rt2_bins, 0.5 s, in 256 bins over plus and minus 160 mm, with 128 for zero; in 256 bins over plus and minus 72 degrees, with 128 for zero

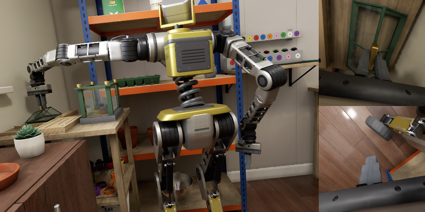R -24 -270 528, -9 11 -99, 64 77 3, 0. L 350 709 898, 0 0 -100, 17 99 0, 12. Base. Camera -909 287 1033, 97 -17 -17, -19 -98 -10

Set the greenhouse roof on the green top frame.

0 128 128 128 128 128 128 254 118 111 176 128 128 128 255 128 128 128
